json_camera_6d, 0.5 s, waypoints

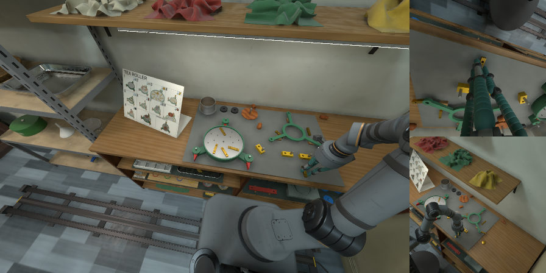R 506 170 678, 0 59 81, -64 62 -45, 19. Base. Camera 675, 0 -59 -81
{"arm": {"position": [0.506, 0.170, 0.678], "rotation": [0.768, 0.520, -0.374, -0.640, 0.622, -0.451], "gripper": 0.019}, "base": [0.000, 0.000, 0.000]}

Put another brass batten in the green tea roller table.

{"arm": {"position": [0.466, 0.119, 0.650], "rotation": [0.754, 0.531, -0.387, -0.657, 0.610, -0.442], "gripper": 0.009}, "base": [0.000, 0.000, 0.000]}
